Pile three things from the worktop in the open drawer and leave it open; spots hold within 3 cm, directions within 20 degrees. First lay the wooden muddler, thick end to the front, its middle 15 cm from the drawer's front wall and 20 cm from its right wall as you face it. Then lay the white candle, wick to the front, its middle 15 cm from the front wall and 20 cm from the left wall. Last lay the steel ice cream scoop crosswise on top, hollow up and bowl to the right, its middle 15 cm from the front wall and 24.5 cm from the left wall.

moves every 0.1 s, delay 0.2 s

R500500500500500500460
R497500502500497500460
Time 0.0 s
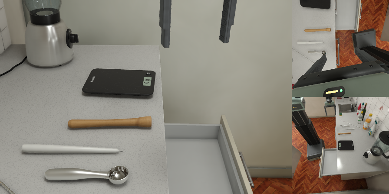C530 R525560406500600500597500522110e549493403

R492500505500493500460
R487500508500489500500
R482500510500485500460
R479500511500482500488
R478500512500482500500
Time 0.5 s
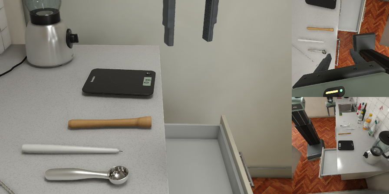C530 R518560410500600500591500541060e544493406

R479500512500482500500
R479500512500482500500
R479500512500482501500
R479500512501482501500
R480500512501482500500
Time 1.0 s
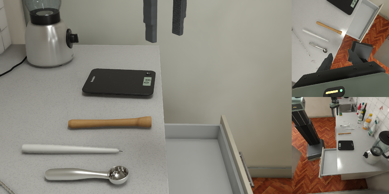C530 R508560416500600499575500567060e532493412

R479500512500482500500
R479500512500482500500
R479500512500482500500
R479500512500482501500
R479500512500482501500
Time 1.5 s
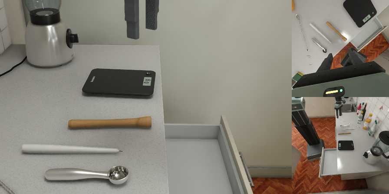C530 R496560422501600500548500588060e520493418

R479500512500482500500
R479500512500482500500
R479500512501482500500
R479500512501482501500
R482500510500484501500
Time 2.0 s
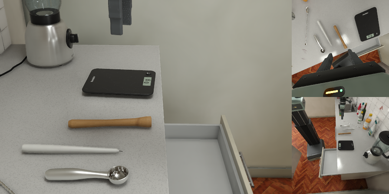C530 R484560429501600500512500599060e509493424

R487500508500488500500
R492500505500494500500
R497500501500498500500
hold
hold
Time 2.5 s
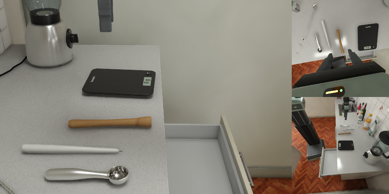C530 R479560432500600500497500600060e503493427

hold
R500501500
R500505500e501505500
R500510500e501511500
R500516500e501516500
R500521500e501520500
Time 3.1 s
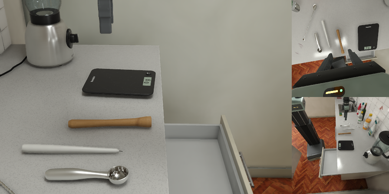C530 R479562432500600500497500600060e503495427

R500525500e500522500
R500528500e500523500
R500529500e500522500
R500528500e500522500
R500529500e500522500
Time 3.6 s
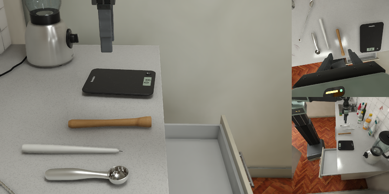C530 R479574432500600500497500600060e503507427

R500529501e501522500
R500528501e501522500
R500528500e501522500
R500529500e501522500
R500529500e501522500
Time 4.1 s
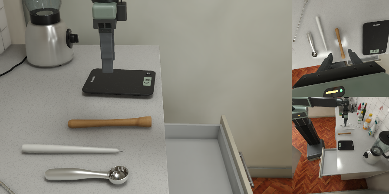C530 R479587432500600500497500600060e503520427

R500528500e501522500
R500529500e501522499
R500529500e501522500
R500529500e501522500
R500529500e501522500
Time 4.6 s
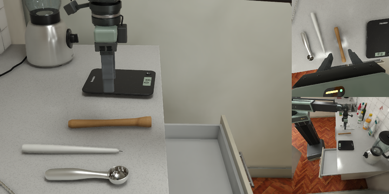C530 R479600432500600500497500600060e503532427

R500528500e501522500
R500528500e501522500
R500526500e501522500
R500521500e501522500
R501515500e501515500
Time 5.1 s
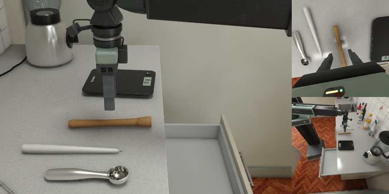C530 R479613432500600500497500600060e503545427

R501507500e501507500
R500501500
hold
hold
hold
hold
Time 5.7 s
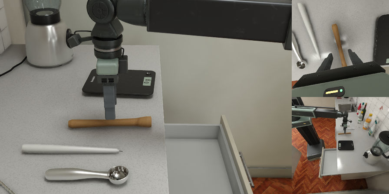C530 R479616432500600500497500600060e503549427

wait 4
R500502500
R500508500e501508500
R500517500e501516500
R500523500e501522500
R500524500e501523500
R500519500e501519500
R500511500e501511500
